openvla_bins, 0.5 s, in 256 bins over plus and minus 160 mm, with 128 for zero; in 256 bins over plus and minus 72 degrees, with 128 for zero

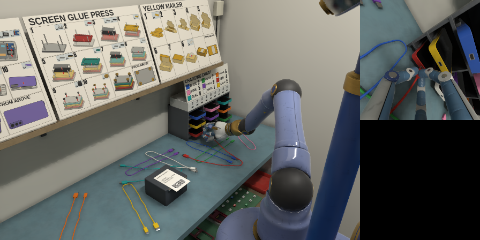R 124 68 1467, -67 16 73, 42 -73 54, 4, tips 0 -12 146, 4 2 142, -9 9 146. Base. Camera 759, 0 -89 -45

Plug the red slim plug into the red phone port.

127 127 129 128 128 128 0 128 131 126 125 126 126 132 126 125 128 128 128
